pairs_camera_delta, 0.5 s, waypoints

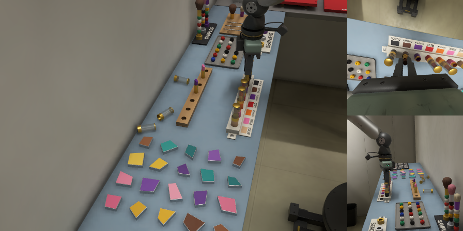R 242 -150 1116, 3 76 64, -6 64 -76, 11. Base. Camera 689, -3 -77 -64

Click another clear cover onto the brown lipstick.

position x=-1 y=-8 z=-6 rotation rx=+0.0 ry=+0.2 rz=+0.1 grip=+10 | base forward=+0 left=+0 turn_left=+0.0
